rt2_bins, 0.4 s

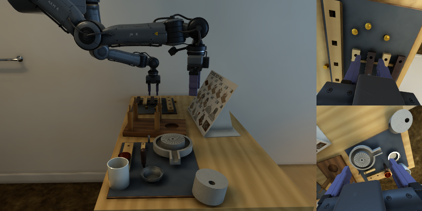R 631 -119 314, 0 0 -100, 0 -100 0, 94. L 302 521 100, 0 -1 -100, -98 -22 0, 41. Base. Camera 700 -951 528, -23 92 -32, 97 24 -1

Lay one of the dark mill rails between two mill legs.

0 128 128 128 128 128 128 0 106 185 109 128 128 133 144 128 128 128
